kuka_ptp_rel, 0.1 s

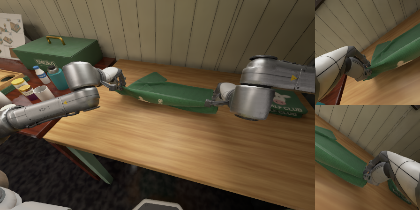R joints 72 67 -60 137 -138 93 -90, 541 -187 80, 29 -3 -96, 95 -12 29, 0, tips 18 48 132, 24 61 135, 6 60 135, -11 55 131. L joints 36 64 -38 139 28 -78 65, 594 240 81, 29 -4 -96, -95 12 -29, 0, tips 18 -47 132, 24 -63 135, 7 -64 135, -11 -57 131. Torso joints 563. Base. Head 7 46. Camera 135 10 462, 69 8 -72, 12 -99 0

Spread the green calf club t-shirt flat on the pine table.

R: PTP_REL {A1 -0.76, A2 -0.66, A3 -0.66, A4 1.17, A5 -1.20, A6 1.09, A7 1.05}
L: PTP_REL {A1 -1.81, A2 0.08, A3 -0.23, A4 0.89, A5 -1.72, A6 0.30, A7 0.37}
